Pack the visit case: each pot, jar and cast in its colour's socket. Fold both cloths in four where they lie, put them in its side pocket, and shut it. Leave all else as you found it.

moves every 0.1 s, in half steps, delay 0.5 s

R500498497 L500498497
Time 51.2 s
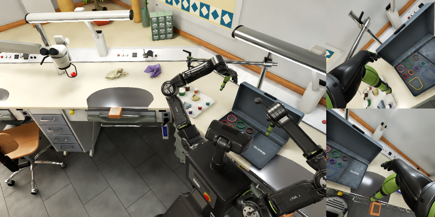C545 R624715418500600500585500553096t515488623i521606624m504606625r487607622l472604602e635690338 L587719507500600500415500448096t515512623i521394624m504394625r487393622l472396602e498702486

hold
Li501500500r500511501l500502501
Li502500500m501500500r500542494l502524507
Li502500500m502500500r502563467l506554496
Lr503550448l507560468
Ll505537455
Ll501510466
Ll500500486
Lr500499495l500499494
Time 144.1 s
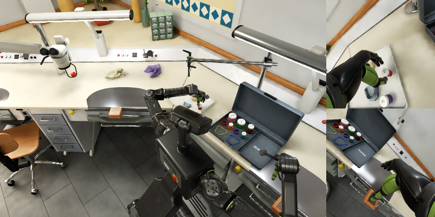C545 R623747382500600500562500578096t515488623i521606624m504606625r487607622l472604602e597740300 L554792545500600500440500420043t515482624i524424625m507424625r490460566l479461560e463755529

L500526500t500499500i499500500m500500501l501500500
L500516500i500501500m500501500
hold
hold
L499498499t500494500i500506500m500506500
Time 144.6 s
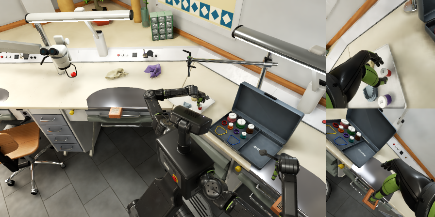C545 R623747382500600500562500578096t515488623i521606624m504606625r487607622l472604602e597740300 L555795545500600500440500420042t515481624i524425625m506425625r490460566l479461560e463755528

Lt500488500i500512500m500512500
Lt500488500i500512500m500512500
Lt500494500i500503500m500505500
Lt501493498i499501499m500502498r500500499l500500499
Lt501485495i499504498m500506497r500500497l500500498
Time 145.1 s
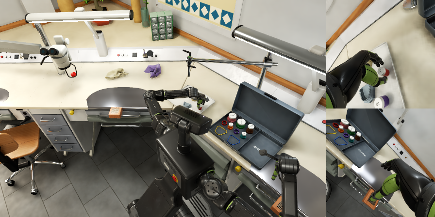C545 R623747382500600500562500578096t515488623i521606624m504606625r487607622l472604602e597740300 L555798545500600500440500420039t515480624i524427625m506426625r490460566l479461559e463756528

Lt502481493i499508497m499509496l500500497
Lt501483494i499508497r500500497
Lt500488497i499507498r500500497l501499497
Lr500500497
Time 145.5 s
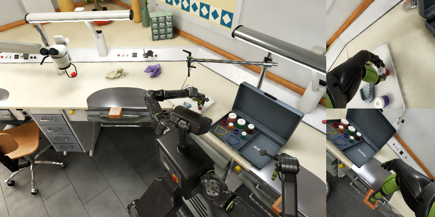C545 R623747382500600500562500578096t515488623i521606624m504606625r487607622l472604602e597740300 L555798545500600500440500420022t515472625i524436626m506434626r490460566l479461559e463756528

Lr500500497l501499498
L500496500i499505499r500499497l500500498
L500492500
L500486497m501508497r500499498l500500498
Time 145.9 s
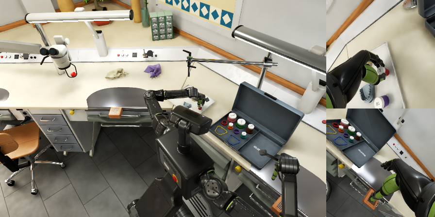C545 R623747382500600500562500578096t515488623i521606624m504606625r487607622l472604602e597740300 L555798545500600500440500420019t516470624i524437625m505434625r490460562l479461556e463756528

L500478497
L503470494
L506466484t500486496r499499499l500499499
L511462472e519494506
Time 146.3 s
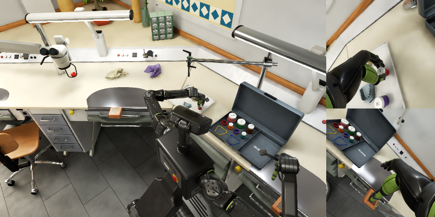C545 R623747382500600500562500578096t515488623i521606624m504606625r487607622l472604602e597740300 L555798545500600500440500420020t515471624i524438625m505435625r490459559l479460553e463756528

L518458462e527494508
L523460456e536494511
L538474448500508500500e549504511
L552488445500514500500
